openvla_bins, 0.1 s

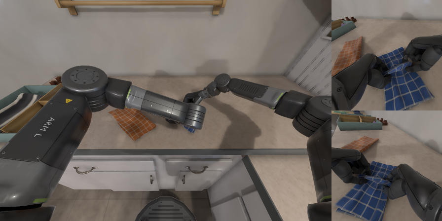R 116 3 608, -32 89 34, -76 -45 47, 0, tips 18 38 121, 17 56 122, 7 44 68, -9 40 60, -20 39 55. L 71 42 568, 29 42 86, 77 44 -47, 0, tips 17 -38 121, 18 -56 122, 7 -44 69, -10 -40 62, -21 -40 55. Base. Head 0 42. Camera 435, 0 -72 -69

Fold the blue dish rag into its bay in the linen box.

127 129 128 128 128 128 5 128 128 128 128 128 128 128 128 128 127 129 128 128 129 128 128 129 128 128 128 128 2 128 129 128 128 127 128 128 128 127 128 128 127 128 128 128 128 128 128 128 128
